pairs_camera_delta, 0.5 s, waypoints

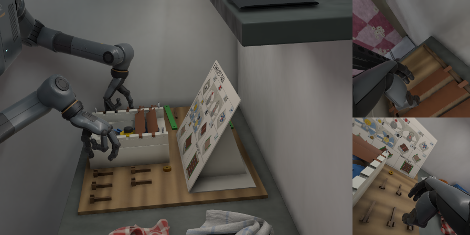R -212 103 1495, 6 94 34, 98 1 -21, 45, tips 17 16 123, 26 77 125, 6 77 124, -13 41 66. L -199 -31 1997, 46 82 35, 88 -46 -10, 43, tips 17 -17 123, 26 -77 125, 6 -77 125, -13 -40 66. Base. Camera 741, -5 -93 -36

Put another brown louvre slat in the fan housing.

R: position x=+0 y=+0 z=+0 grip=+1 thumb thumb_x=+0 thumb_y=+0 thumb_z=+0 index index_x=+0 index_y=+1 index_z=-1 middle middle_x=+0 middle_y=+0 middle_z=+0 ring ring_x=+0 ring_y=+0 ring_z=+0 | L: position x=+14 y=+26 z=+11 rotation rx=-0.5 ry=-0.3 rz=-0.2 grip=+1 thumb thumb_x=+0 thumb_y=-1 thumb_z=+0 index index_x=+0 index_y=-1 index_z=+0 middle middle_x=+0 middle_y=+1 middle_z=+0 ring ring_x=+0 ring_y=+0 ring_z=-1 | base forward=+0 left=+0 turn_left=+0.0
